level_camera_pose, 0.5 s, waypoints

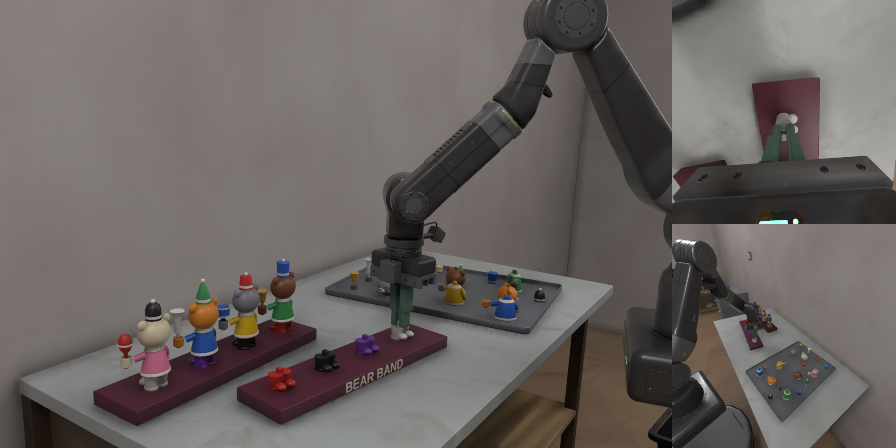R 124 399 1083, 0 100 0, 72 0 -70, 7. Base. Camera 458, 0 21 98, 100 -2 0
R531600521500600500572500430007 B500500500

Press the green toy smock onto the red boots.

R531599521500600500572500430020
